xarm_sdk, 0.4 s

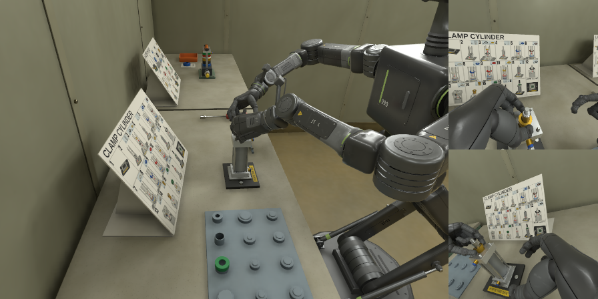R 509 -182 144, 0 85 -53, 100 0 0, 60, tips 15 10 125, 24 84 125, 7 85 125, -9 40 66, -21 39 59. L 544 -31 172, 1 -65 -76, -100 -1 -1, 12, tips 15 -28 124, 15 -65 125, 6 -45 63, -10 -43 55, -22 -42 51. Base. Camera 682 778 614, -9 -85 -53, -100 9 2
right.set_servo_cartesian([508.9, -181.6, 144.4, -179.7, -58.3, 89.7])
right.set_gripper_position(528)
right.move_thumb(15.2, 9.7, 124.7)
right.move_index(23.7, 84.2, 125.5)
right.move_middle(6.6, 84.6, 125.0)
right.move_ring(-9.5, 40.3, 65.7)
right.move_little(-20.8, 39.1, 59.4)
left.set_servo_cartesian([544.0, -31.0, 172.1, -179.0, -40.9, -90.3])
left.set_gripper_position(107)
left.move_thumb(14.8, -28.0, 124.2)
left.move_index(15.0, -65.0, 125.5)
left.move_middle(6.3, -45.2, 62.7)
left.move_ring(-10.2, -43.2, 55.5)
left.move_little(-22.2, -42.1, 50.7)
base.move(0.0, 0.0, 0.0)

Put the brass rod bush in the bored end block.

right.set_servo_cartesian([509.0, -181.4, 144.4, -179.7, -58.3, 89.7])
right.set_gripper_position(531)
right.move_thumb(15.3, 9.4, 124.7)
right.move_index(23.6, 84.3, 125.5)
right.move_middle(6.6, 84.7, 125.1)
right.move_ring(-9.5, 40.3, 65.5)
right.move_little(-21.3, 39.5, 59.3)
left.set_servo_cartesian([544.3, -31.1, 167.4, -178.6, -41.0, -90.5])
left.set_gripper_position(91)
left.move_thumb(15.0, -27.0, 124.1)
left.move_index(14.9, -66.1, 125.5)
left.move_middle(6.3, -45.0, 63.0)
left.move_ring(-10.4, -43.5, 55.2)
left.move_little(-21.4, -41.4, 50.5)
base.move(0.1, -0.1, 0.0)
